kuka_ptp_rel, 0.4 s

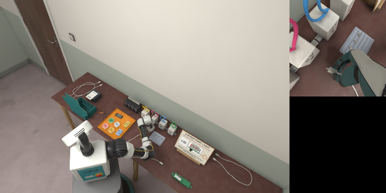R joints 0 39 92 29 -88 140, 397 -498 48, 51 24 -82, -56 -63 -54, 6, tips 15 36 124, 25 58 125, 6 57 124, -10 43 56, -22 41 51. Torso joints 430. Base. Camera -505 -185 1617, 63 -18 -76, -23 -97 4

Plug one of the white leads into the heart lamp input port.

PTP_REL {A1 5.47, A2 -0.75, A3 -5.79, A4 2.10, A5 -3.47, A6 -1.28}
GRIP(0.0)
